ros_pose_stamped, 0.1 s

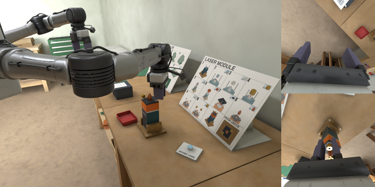R 446 -574 180, 0 0 -100, -95 -32 0, 22. L 441 -80 330, 0 0 -100, 0 -100 0, 94. Base. Camera -128 -963 495, 69 60 -40, 63 -77 -6
right_pose: {position: {x: 0.4456, y: -0.5738, z: 0.1800}, orientation: {x: 0.812, y: -0.583, z: -0.001, w: 0.000}}
right_gripper: {position: 0.0219}
left_pose: {position: {x: 0.4413, y: -0.0805, z: 0.3305}, orientation: {x: 1.000, y: 0.000, z: 0.000, w: 0.000}}
left_gripper: {position: 0.0940}
base: {forward: 0.0000, left: 0.0000, turn_left: 0.000}

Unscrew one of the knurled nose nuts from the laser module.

right_pose: {position: {x: 0.4371, y: -0.5748, z: 0.1800}, orientation: {x: 0.634, y: -0.773, z: -0.001, w: 0.000}}
left_pose: {position: {x: 0.4413, y: -0.0804, z: 0.3304}, orientation: {x: 1.000, y: 0.000, z: 0.000, w: 0.000}}
